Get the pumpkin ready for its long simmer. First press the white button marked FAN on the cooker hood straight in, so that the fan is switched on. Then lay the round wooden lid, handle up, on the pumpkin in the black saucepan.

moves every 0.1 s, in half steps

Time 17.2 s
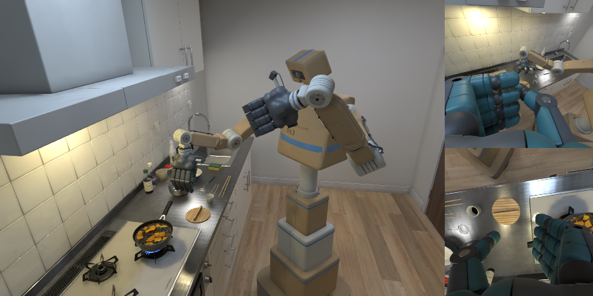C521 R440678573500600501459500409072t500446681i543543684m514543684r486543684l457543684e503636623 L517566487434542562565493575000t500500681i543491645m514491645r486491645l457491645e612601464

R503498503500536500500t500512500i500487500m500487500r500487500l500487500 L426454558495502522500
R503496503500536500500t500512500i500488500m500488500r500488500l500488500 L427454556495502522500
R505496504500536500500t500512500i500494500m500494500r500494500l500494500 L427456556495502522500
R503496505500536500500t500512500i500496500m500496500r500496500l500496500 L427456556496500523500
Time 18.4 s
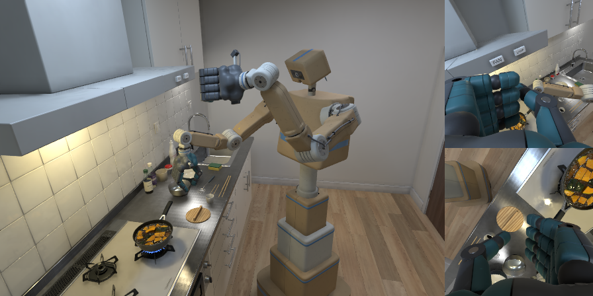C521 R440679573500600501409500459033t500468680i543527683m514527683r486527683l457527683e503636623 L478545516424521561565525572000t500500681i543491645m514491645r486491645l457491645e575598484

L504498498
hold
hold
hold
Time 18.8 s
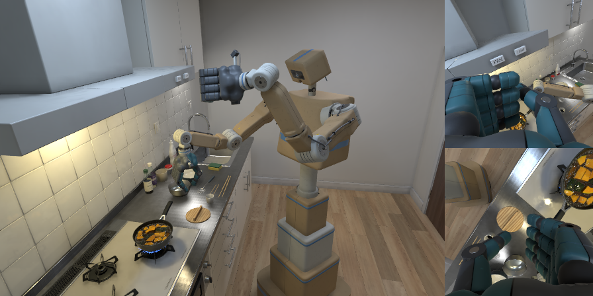C521 R440679573500600501408501460033t500469680i543528683m514528683r486528683l457528683e503636623 L478545516424521561565525572000t500500681i543491645m514491645r486491645l457491645e575598484

hold
L503496500
L504496498
hold
hold
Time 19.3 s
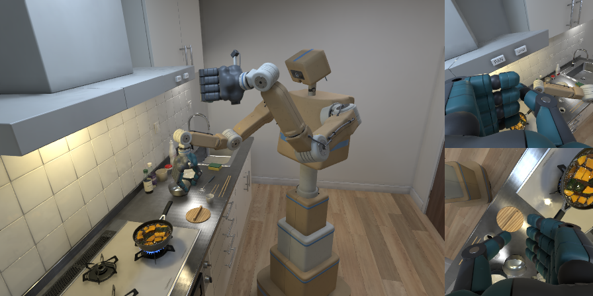C521 R440679573500600501408501460033t500469680i543528683m514528683r486528683l457528683e503636623 L478545515424521561565525572000t500500681i543491645m514491645r486491645l457491645e575598484

hold
L491486505
L478472508
L461456512
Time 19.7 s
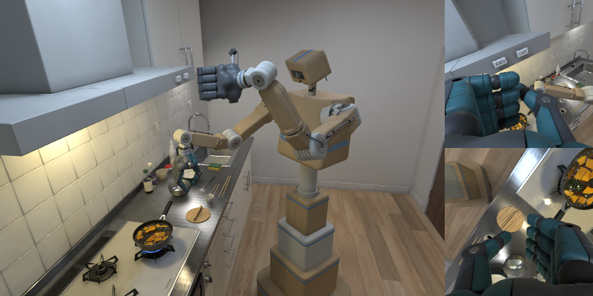C521 R440678573500600501408501460033t500469680i543528683m514528683r486528683l457528683e503636623 L475542516424521561565525572000t500500681i543491645m514491645r486491645l457491645e573595486

L450450513
L445454516
L445466516
L453480516
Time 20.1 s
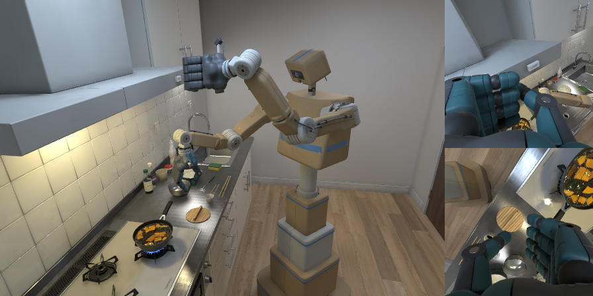C521 R440679573500600501408500460033t500469680i543528683m514528683r486528683l457528683e503636623 L463534518425521562566524571000t500500681i543491645m514491645r486491645l457491645e565581494

L466492513
L478496508
L486498504
L496496502
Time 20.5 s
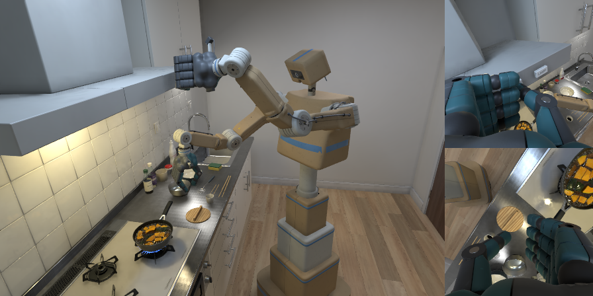C521 R440679573500600501408501460033t500469680i543528683m514528683r486528683l457528683e503636623 L456533520424521562565525572000t500501681i543491645m514491645r486491645l457491645e562577498

L499498502t500499500
hold
hold
hold
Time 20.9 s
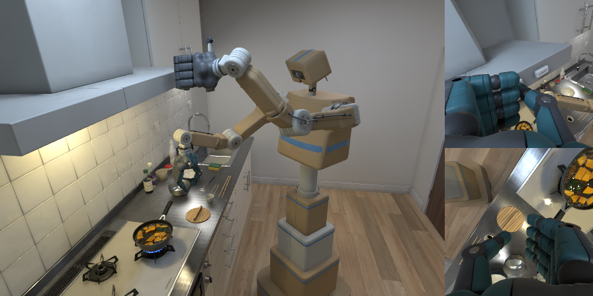C521 R440678573500600501408501460033t500469680i543528683m514528683r486528683l457528683e503636623 L456533520424521561565525572000t500501681i543491645m514491645r486491645l457491645e562577499

Lt500498499
Lt500497499
hold
hold
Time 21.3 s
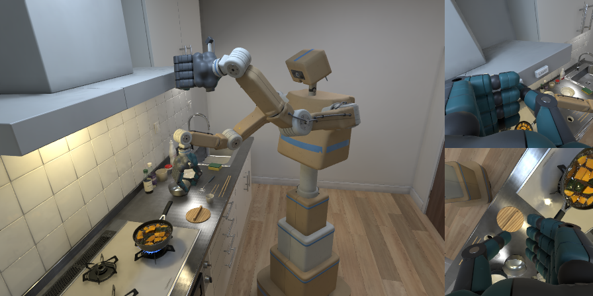C521 R440678573500600501408501460033t500469680i543528683m514528683r486528683l457528683e503635623 L456533520424521561565525572000t500501681i543491645m514491645r486491645l457491645e562577499

Lt500497499
hold
Lt500496498
hold
